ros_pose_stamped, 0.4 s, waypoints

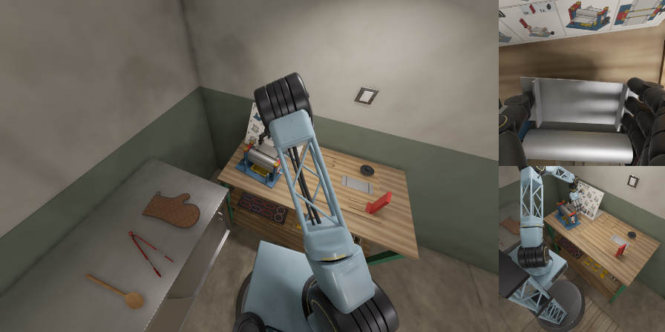R 775 319 1009, -1 1 -100, -29 -96 0, 131, tips 0 -80 176, 30 73 178, 0 74 178, -30 74 178. Base. Head 17 52. Camera 13 249 1766, 59 17 -79, 29 -96 1
pose: {position: {x: 0.7747, y: 0.3194, z: 1.0086}, orientation: {x: -0.989, y: 0.149, z: 0.004, w: 0.003}}
gripper: {position: 0.1306}
thumb: {thumb_x: 0.0000, thumb_y: -0.0801, thumb_z: 0.1760}
index: {index_x: 0.0303, index_y: 0.0735, index_z: 0.1779}
middle: {middle_x: 0.0000, middle_y: 0.0738, middle_z: 0.1779}
ring: {ring_x: -0.0303, ring_y: 0.0736, ring_z: 0.1780}
base: {forward: 0.0000, left: 0.0000, turn_left: 0.000}
head: {pan: 0.289, tilt: 0.901}

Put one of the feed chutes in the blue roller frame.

pose: {position: {x: 0.7641, y: 0.3225, z: 1.0069}, orientation: {x: -0.989, y: 0.149, z: 0.008, w: 0.000}}
gripper: {position: 0.1161}
thumb: {thumb_x: 0.0000, thumb_y: -0.0622, thumb_z: 0.1790}
index: {index_x: 0.0303, index_y: 0.0632, index_z: 0.1796}
middle: {middle_x: 0.0000, middle_y: 0.0634, middle_z: 0.1799}
ring: {ring_x: -0.0303, ring_y: 0.0644, ring_z: 0.1796}
head: {pan: 0.287, tilt: 0.901}
